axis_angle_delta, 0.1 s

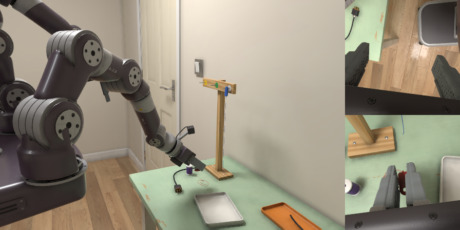R 592 -79 874, 73 -21 -64, -25 -97 3, 15. L 267 106 1130, 10 -31 -94, -95 24 -18, 94. Base. Camera -70 -764 1314, 59 76 -25, 79 -62 -1

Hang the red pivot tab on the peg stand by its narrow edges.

right position: 0.0 0.0 2.1; rotation: -0.54 0.13 0.83 6.7; gripper: 0.0
left position: 0.0 0.0 0.0; rotation: 0.48 -0.88 0.06 0.1
base: 0.0 0.0 0.0
